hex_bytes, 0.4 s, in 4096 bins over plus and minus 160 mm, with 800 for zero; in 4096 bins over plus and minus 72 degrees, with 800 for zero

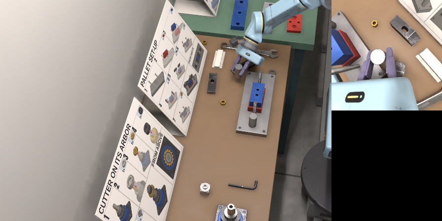R 153 1547 1306, -52 63 -57, -74 0 68, 27. Base. Camera 1617, -6 81 59, 100 7 0

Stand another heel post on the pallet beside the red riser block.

73154B5E77F97FF804FF1800800800
